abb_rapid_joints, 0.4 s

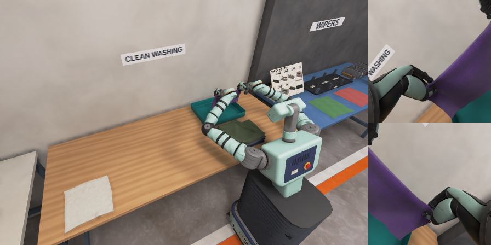R joints 101 46 -44 92 71 -104 88, 692 -99 273, 42 1 -91, 91 0 42, 1, tips 12 36 102, 14 50 105, 3 48 104. L joints 102 49 -46 93 71 -103 89, 691 107 272, 43 0 -90, -90 0 -43, 0, tips 15 -37 102, 20 -48 105, 3 -47 104. Torso joints 121. Base. Camera -322 828 1064, 70 -30 -65, -41 -91 -2
T_ROB_R: MoveAbsJ [100.8,46.5,-43.7,92.4,70.5,-104.5,88.4], vmax, fine, tool0;
T_ROB_R: g_MoveTo 0.5;
T_ROB_R: Set_thumb [12.1,36.0,102.3];
T_ROB_R: Set_index [13.9,49.9,104.9];
T_ROB_R: Set_middle [3.2,48.3,104.3];
T_ROB_L: MoveAbsJ [101.6,48.9,-45.9,93.4,71.4,-102.7,88.6], vmax, fine, tool0;
T_ROB_L: g_MoveTo 0.0;
T_ROB_L: Set_thumb [15.0,-37.4,102.3];
T_ROB_L: Set_index [20.0,-48.3,105.4];
T_ROB_L: Set_middle [2.6,-46.7,104.3];
Set_torso [120.7];
Set_base [0.0,0.0,0.0];

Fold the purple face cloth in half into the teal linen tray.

T_ROB_R: MoveAbsJ [98.7,46.3,-44.3,93.5,71.0,-104.8,89.6], vmax, fine, tool0;
T_ROB_R: g_MoveTo 0.0;
T_ROB_R: Set_thumb [16.2,58.4,90.4];
T_ROB_R: Set_index [16.8,31.6,97.0];
T_ROB_R: Set_middle [3.9,41.6,100.9];
T_ROB_L: MoveAbsJ [99.5,48.9,-46.4,94.4,72.0,-102.9,89.5], vmax, fine, tool0;
T_ROB_L: Set_thumb [16.4,-58.6,90.7];
T_ROB_L: Set_index [16.5,-29.8,96.6];
T_ROB_L: Set_middle [3.6,-39.1,100.3];
Set_base [0.1,0.2,0.0];
